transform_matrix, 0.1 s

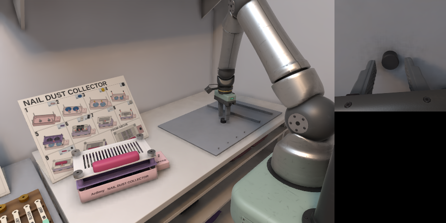R 465 -247 43, 0 0 -100, 94 -35 0, 43. Base. Camera -107 587 492, 71 -59 -39, -66 -75 -5
matrix: 0.346 0.938 -0.001 0.465 0.938 -0.346 -0.002 -0.247 -0.002 -0.001 -1.000 0.043; gripper: 0.043
base: 0.000 0.000 0.000

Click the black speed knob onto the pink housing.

matrix: 0.347 0.938 0.000 0.466 0.938 -0.347 -0.002 -0.245 -0.002 0.001 -1.000 0.030
